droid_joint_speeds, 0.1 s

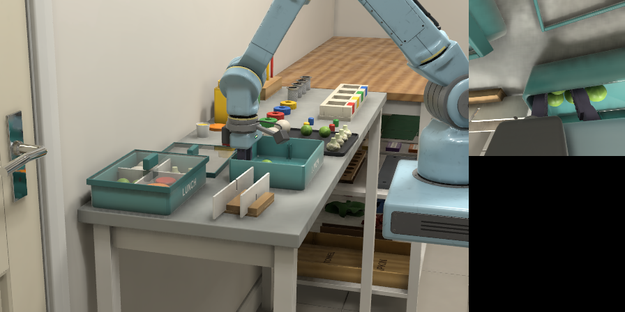R joints -29 37 -13 116 9 34 -4, 488 151 28, -1 1 -100, -2 -100 -1, 30. Torso joints 520. Base. Camera 54 1686 516, 27 -92 -28, -96 -28 0

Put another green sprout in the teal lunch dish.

[0.00, 0.01, 0.01, 0.01, 0.01, -0.02, 0.00, 0.50, 0.000, 0.000, 0.000, 0.00]
